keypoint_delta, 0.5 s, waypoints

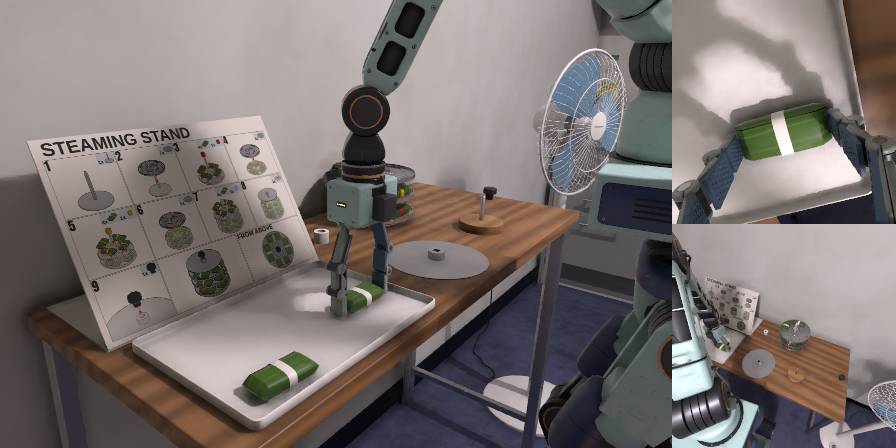R 40 353 737, 0 100 0, 66 0 75, 89. Base. Camera 379, 0 31 95, 100 -1 0

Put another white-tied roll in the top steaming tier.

R505463520503500502497500496
